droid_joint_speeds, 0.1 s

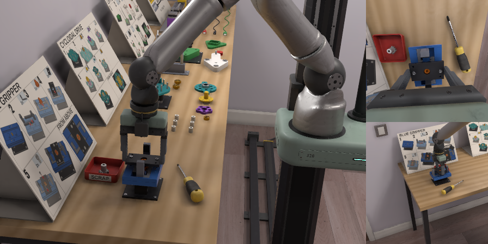R joints 65 37 10 94 -8 49 -51, 338 -467 92, 0 0 -100, 0 100 0, 85. Torso joints 493. Camera 1626 -270 765, -91 -7 -40, -10 99 4

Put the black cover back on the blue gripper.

[-0.01, 0.07, -0.02, 0.03, -0.01, -0.10, 0.01, 0.32, 0.000]
